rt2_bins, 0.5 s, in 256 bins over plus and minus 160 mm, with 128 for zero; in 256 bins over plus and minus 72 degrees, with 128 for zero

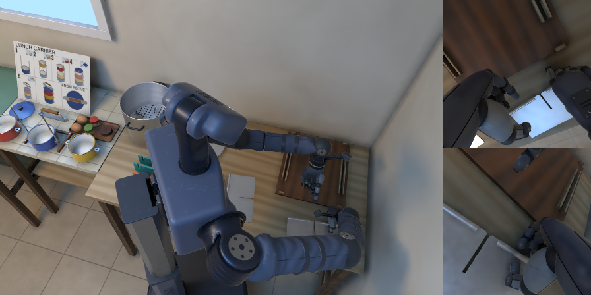R 573 -65 -1, -9 -18 -98, 47 86 -20, 11, tips 17 28 106, 18 65 106, 6 43 74, -10 40 66, -21 39 60. L 528 27 113, -37 -73 -58, -27 -51 82, 27, tips 15 -18 124, 15 -76 126, 6 -44 75, -10 -40 66, -21 -39 60. Base. Camera -55 -466 1325, 21 56 -80, 94 -33 1

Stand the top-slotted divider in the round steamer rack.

0 128 128 128 128 128 128 243 128 132 128 128 123 129 128 128 128 128 128 128 128 128 128 128 128 128 128 128 128 181 128 128 128 128 128 128 128 128 128 128 128 128 128 128 128 128 128 128
